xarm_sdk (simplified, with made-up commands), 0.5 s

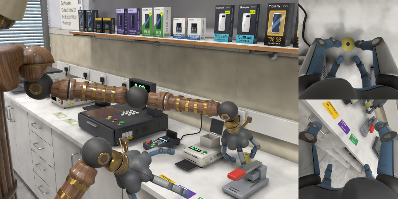R 651 -164 1010, 56 55 -62, 75 -65 10, 195, tips 0 -110 179, 109 0 179, 0 109 179, -109 0 179. L 1019 249 913, 35 32 -88, 94 -10 33, 59, tips 0 41 178, 41 -1 178, 0 -38 177, -38 0 177. Camera 688 -1037 1531, -8 96 -26, 100 8 0
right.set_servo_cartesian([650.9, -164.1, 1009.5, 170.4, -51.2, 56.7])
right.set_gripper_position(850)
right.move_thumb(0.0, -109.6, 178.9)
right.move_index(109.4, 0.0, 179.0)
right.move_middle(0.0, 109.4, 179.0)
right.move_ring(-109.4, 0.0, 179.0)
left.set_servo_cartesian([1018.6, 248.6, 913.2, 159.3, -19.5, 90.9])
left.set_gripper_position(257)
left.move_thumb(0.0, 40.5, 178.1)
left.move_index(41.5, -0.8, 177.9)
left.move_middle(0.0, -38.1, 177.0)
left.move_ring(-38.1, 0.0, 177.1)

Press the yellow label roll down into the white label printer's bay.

right.set_servo_cartesian([651.1, -164.0, 1009.3, 170.3, -51.2, 56.8])
left.set_servo_cartesian([1018.6, 248.6, 927.3, 159.4, -19.5, 91.1])
left.set_gripper_position(232)
left.move_thumb(0.0, 36.6, 177.2)
left.move_index(36.3, 0.9, 176.9)
left.move_middle(0.0, -35.9, 176.6)
left.move_ring(-36.0, 0.0, 176.6)
